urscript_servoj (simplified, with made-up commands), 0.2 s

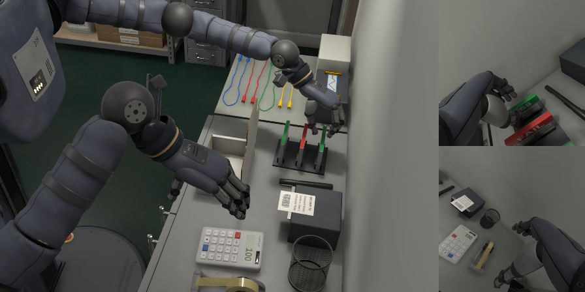R joints 61 57 -34 118 60 -98 42, 519 -286 297, 0 0 -100, 100 0 0, 96, tips 15 -12 123, 21 106 124, 4 106 125, -13 107 122, -28 104 102. L joints 69 24 -69 52 68 -41 11, 765 143 106, 11 -19 -98, -95 28 -16, 23, tips 15 -28 124, 21 -66 125, 4 -66 125, -12 -67 122, -28 -68 109. Torso joints 699. Camera 592 -794 883, -8 74 -67, 99 10 0
right: servoj([1.0576, 0.9923, -0.6009, 2.0591, 1.0523, -1.7148, 0.7385])
right: rq_move(0)
right: set_thumb([0.015, -0.012, 0.123])
right: set_index([0.021, 0.106, 0.124])
right: set_middle([0.004, 0.106, 0.125])
right: set_ring([-0.013, 0.107, 0.122])
right: set_little([-0.028, 0.104, 0.102])
left: servoj([1.2105, 0.4130, -1.2025, 0.9114, 1.1922, -0.7187, 0.1944])
left: rq_move(194)
left: set_thumb([0.015, -0.028, 0.124])
left: set_index([0.021, -0.066, 0.125])
left: set_middle([0.004, -0.066, 0.125])
left: set_ring([-0.012, -0.067, 0.122])
left: set_little([-0.028, -0.068, 0.109])
set_torso([0.699])

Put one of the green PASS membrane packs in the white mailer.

right: servoj([1.0578, 0.9919, -0.6012, 2.0582, 1.0521, -1.7149, 0.7381])
left: servoj([1.1890, 0.3896, -1.1937, 0.8551, 1.2099, -0.6879, 0.1435])
left: rq_move(193)
left: set_thumb([0.015, -0.027, 0.124])
left: set_little([-0.028, -0.069, 0.109])
